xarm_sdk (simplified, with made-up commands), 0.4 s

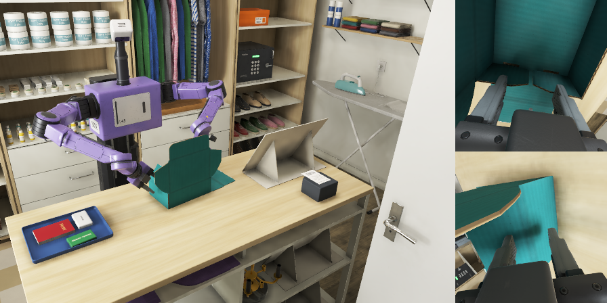R 544 -126 92, -1 67 -74, 1 -74 -67, 48. L 537 116 83, 0 0 -100, -100 -2 0, 68. Base. Camera 1768 -795 923, -68 59 -44, 64 77 4
right.set_servo_cartesian([543.7, -126.3, 92.1, -137.7, 0.3, 0.7])
right.set_gripper_position(437)
left.set_servo_cartesian([536.6, 115.9, 83.2, -180.0, -0.1, -88.7])
left.set_gripper_position(613)
base.move(0.0, 0.0, 0.0)

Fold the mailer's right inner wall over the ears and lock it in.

right.set_servo_cartesian([544.0, -99.9, 80.5, -152.5, 0.4, 1.2])
right.set_gripper_position(442)
left.set_servo_cartesian([535.7, 116.9, 74.1, -180.3, -0.1, -88.7])
left.set_gripper_position(619)
